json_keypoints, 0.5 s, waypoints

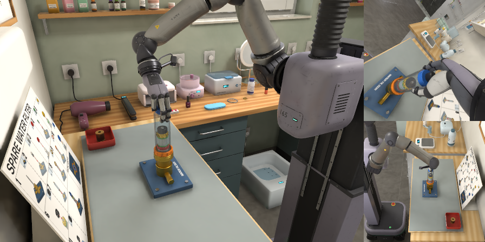R 462 -126 225, 0 0 -100, 2 100 0, 38, tips 12 13 104, 20 64 105, 5 63 105, -8 36 47. Base. Camera 652 501 533, -33 -83 -45, -93 37 -1
{"arm": {"points": [462.7, -126.0, 345.1, 461.6, -155.3, 225.2, 463.0, -97.1, 225.1], "thumb": [12.4, 12.7, 104.5], "index": [19.7, 63.6, 105.4], "middle": [4.9, 63.3, 105.2], "ring": [-8.3, 36.2, 46.9]}, "base": [0.0, 0.0, 0.000]}

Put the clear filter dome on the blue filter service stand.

{"arm": {"points": [462.8, -126.3, 334.1, 462.1, -148.0, 214.1, 462.7, -104.8, 214.1], "thumb": [14.6, 38.8, 97.7], "index": [18.3, 48.7, 102.4], "middle": [5.3, 49.7, 101.1], "ring": [-8.3, 36.3, 46.9]}, "base": [-0.1, -0.1, 0.000]}
